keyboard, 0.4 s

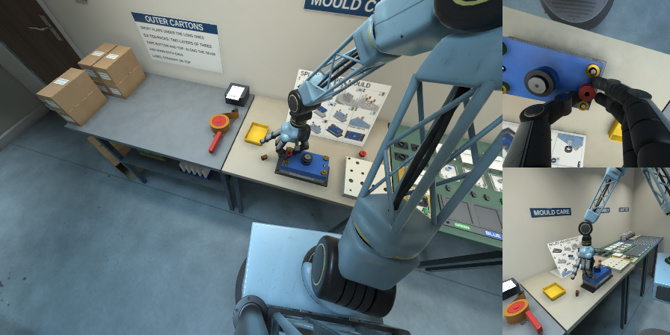R 171 702 511, 0 100 0, -99 0 11, 27, tips 0 -25 176, 30 19 178, 0 25 178, -30 124 157. Base. Camera 788, 0 86 52, 100 0 0

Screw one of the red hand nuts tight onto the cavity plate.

> d2 e12 x2 thumb 0 4 -1 index 0 -6 -1 middle 0 -2 0
